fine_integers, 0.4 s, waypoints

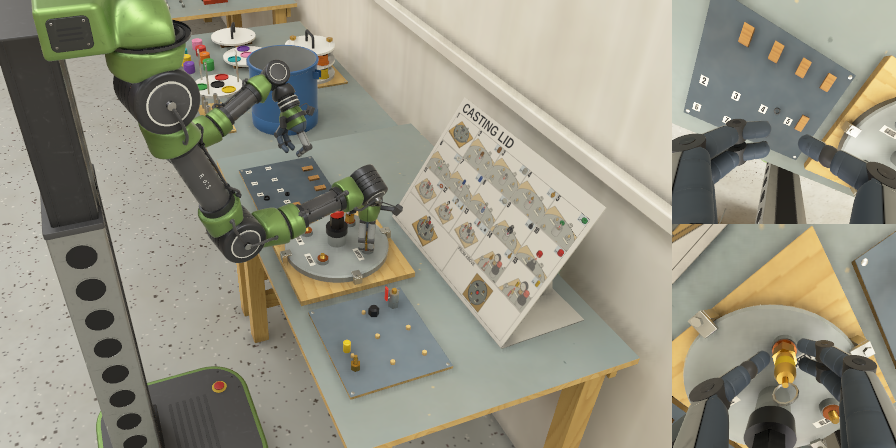R 570 -62 892, 0 0 -100, -49 -87 0, 30, tips 0 -24 146, 12 23 146, -12 23 146. L 487 302 972, 0 0 -100, 38 -92 0, 26, tips 0 22 129, 12 -21 131, -12 -21 131. Base. Camera -10 -1317 1987, 29 74 -60, 93 -36 1
56956,-6166,89190,30364,-7957,5,2966,0,-2395,14559,1151,2260,14647,-1152,2302,14638,48717,30215,97172,30814,6104,24,2608,0,2239,12909,1151,-2065,13072,-1152,-2093,13064,0,0,0

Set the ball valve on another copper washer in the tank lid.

56986,-6224,93276,30365,-7955,4,2995,0,-2377,14570,1151,2278,14642,-1151,2316,14632,48757,30222,97164,30822,6105,26,2609,0,2169,12900,1151,-2020,13064,-1151,-2103,13056,2,19,0
